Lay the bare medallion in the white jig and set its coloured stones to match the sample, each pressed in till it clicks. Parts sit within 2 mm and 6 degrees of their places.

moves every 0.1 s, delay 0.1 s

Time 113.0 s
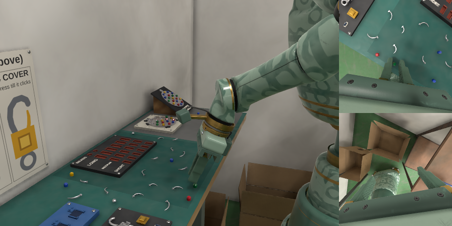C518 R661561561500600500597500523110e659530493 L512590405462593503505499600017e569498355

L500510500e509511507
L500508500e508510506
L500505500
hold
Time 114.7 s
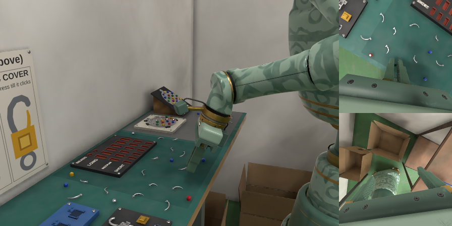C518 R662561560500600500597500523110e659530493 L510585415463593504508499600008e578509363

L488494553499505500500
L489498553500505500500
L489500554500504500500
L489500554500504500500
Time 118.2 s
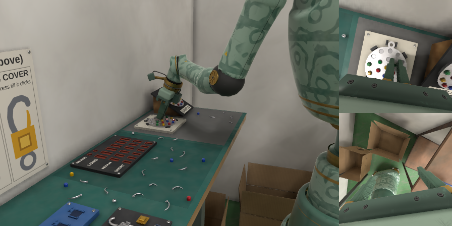C518 R662561560500600500597500523110e659530493 L489590518465592515538499592008e538538444

L500508500
L501502500
hold
L501501500
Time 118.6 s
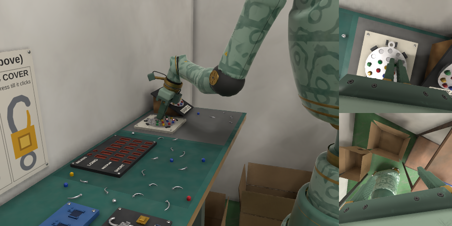C518 R661561561500600500597500523110e659530493 L489590518465593515538500592008e539538444

L501501499
hold
L501501499500500500510
L501501499500500500505
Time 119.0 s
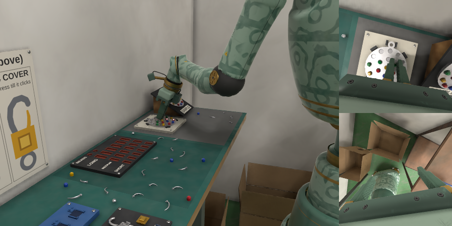C518 R661561561500600500597500523110e659530493 L489590518465592515538499592018e539538444

L502500499
L506495498
L512488497
L521486500
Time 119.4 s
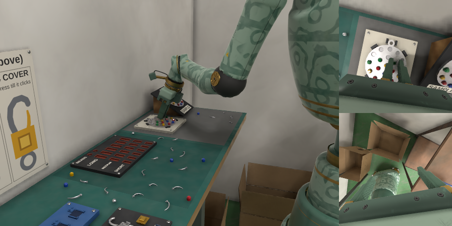C518 R661561561500600500597500523110e659530493 L492588517465593515538499592013e541539443

L530487507e517504504
L539490517e521502511
L545491524e525500518
L547494529
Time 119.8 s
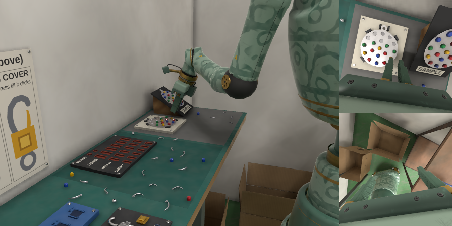C518 R661561561500600500597500523110e659530493 L508584524465592515538499592013e550540447

L545499531
L539505532
L531509530
L519512524
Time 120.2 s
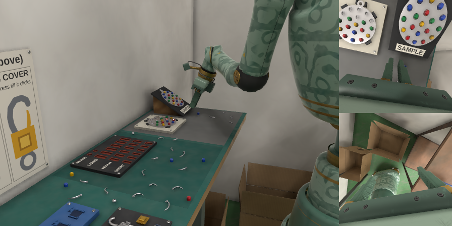C518 R661561561500600500597500523110e659530493 L524585537465593514538500592013e558537458

L509512518
L503507509
L500502502
hold
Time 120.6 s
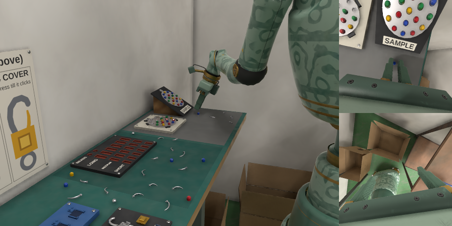C518 R661561561500600500597500523110e659530493 L527589542465593515538500592013e558535462

hold
L500505500500500500504
L500510500
L500510500
